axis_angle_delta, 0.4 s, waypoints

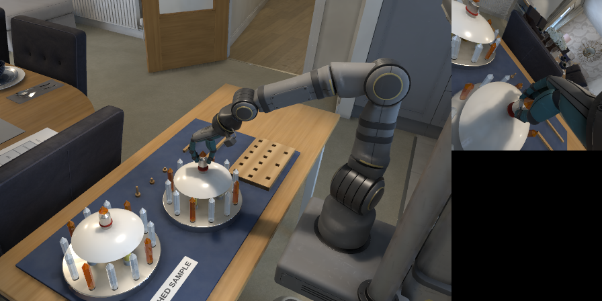R 461 62 999, 0 -1 -100, 99 15 0, 19, tips 12 22 105, 20 54 106, 5 55 105. Base. Camera 49 745 1607, 36 -72 -59, -88 -47 4

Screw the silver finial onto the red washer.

position: 0.0 0.0 -0.5; gripper: 0.4; thumb: 0.1 1.2 -0.3; index: -0.1 -0.6 -0.2; middle: 0.0 -0.4 -0.2
base: 0.0 0.0 0.0
